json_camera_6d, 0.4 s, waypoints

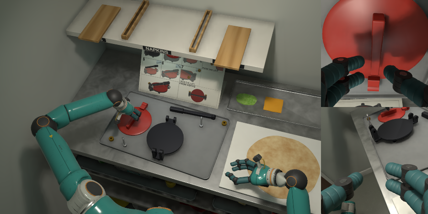R 265 235 1300, -73 -1 68, 59 -50 63, 28, tips 0 -23 145, 12 22 147, -12 22 147. L -133 36 1660, 25 31 92, -87 -34 36, 23, tips 0 20 145, 12 -20 146, -12 -20 146. Base. Camera 1374, -7 -62 -78
{"right": {"position": [0.265, 0.235, 1.300], "rotation": [-0.331, -0.866, -0.374, 0.594, -0.500, 0.630], "gripper": 0.028, "thumb": [0.000, -0.023, 0.145], "index": [0.012, 0.022, 0.147], "middle": [-0.012, 0.022, 0.147]}, "left": {"position": [-0.133, 0.036, 1.660], "rotation": [-0.427, 0.885, -0.187, -0.869, -0.344, 0.356], "gripper": 0.023, "thumb": [0.000, 0.020, 0.145], "index": [0.012, -0.020, 0.146], "middle": [-0.012, -0.020, 0.146]}, "base": [0.000, 0.000, 0.000]}

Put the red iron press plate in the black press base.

{"right": {"position": [0.266, 0.234, 1.300], "rotation": [-0.331, -0.866, -0.375, 0.594, -0.500, 0.630], "gripper": 0.028, "thumb": [0.000, -0.023, 0.145], "index": [0.012, 0.022, 0.147], "middle": [-0.012, 0.022, 0.147]}, "left": {"position": [-0.128, 0.051, 1.688], "rotation": [-0.429, 0.879, -0.208, -0.870, -0.340, 0.356], "gripper": 0.024, "thumb": [0.000, 0.021, 0.145], "index": [0.012, -0.021, 0.147], "middle": [-0.012, -0.020, 0.147]}, "base": [0.000, 0.000, 0.000]}
